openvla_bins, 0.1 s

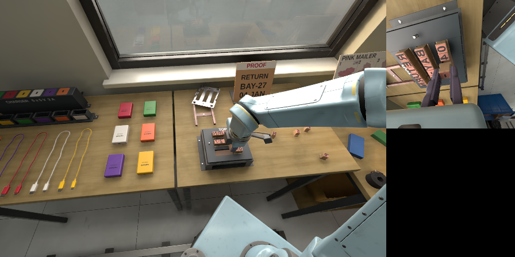R 147 71 576, 0 57 82, 10 82 -56, 18. Base. Camera 628, 0 -57 -82

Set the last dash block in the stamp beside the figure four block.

128 131 132 128 128 128 44 128 128 128
